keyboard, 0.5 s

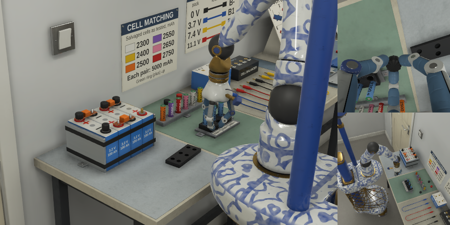R 157 763 1549, -2 100 4, -100 -2 -9, 18, tips 0 -17 146, 15 9 146, -14 8 146. Base. Camera 853, 1 43 91, 100 -2 0

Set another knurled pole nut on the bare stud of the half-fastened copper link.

> a97 r76 s1 i17 q14 j12 x14
